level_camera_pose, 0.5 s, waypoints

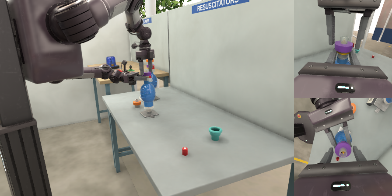R -15 196 1195, 0 100 -1, 63 0 78, 64. L -16 231 1195, 90 0 -43, -43 0 -90, 39. Base. Camera 1172, -2 28 96, 100 6 0
R496549549500600499563500578064 L496558549590500457457500410039 B500500500

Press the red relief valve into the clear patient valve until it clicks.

R497544548500600500561500579064 L496558549590500457457500410030
